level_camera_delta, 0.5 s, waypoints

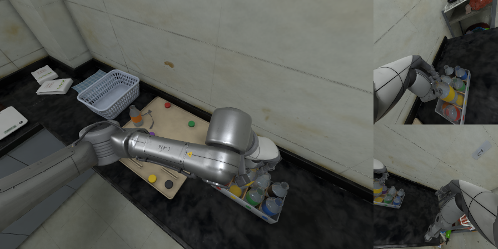R 277 264 -77, 0 100 0, 81 0 58, 104, tips 9 -10 133, 25 112 135, 7 113 135, -11 113 131. L 182 470 188, 0 100 0, -98 0 -18, 17, tips 16 -33 134, 26 -64 135, 6 -68 135, -12 -46 60. Base. Camera 1470, -2 80 60, 100 3 0

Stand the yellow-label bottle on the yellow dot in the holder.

R499500501 L497562500500500496485t500476492i498512496m500511495r500500500 B500500500
